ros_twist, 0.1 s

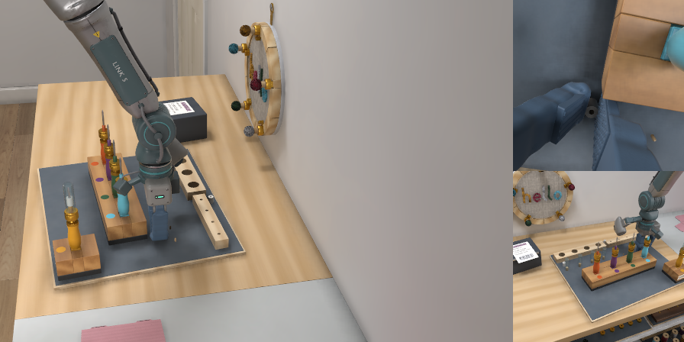R 565 116 21, 0 0 -100, -14 99 0, 10. Base. Camera 625 -1000 822, 11 86 -51, 99 -10 4

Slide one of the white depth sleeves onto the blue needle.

twist: {linear: {x: 0.001, y: 0.002, z: 0.034}, angular: {x: 0.00, y: 0.00, z: 0.00}}
gripper: {position: 0.000}
cmd_vel: {linear: {x: 0.000, y: 0.000}, angular: {z: 0.00}}
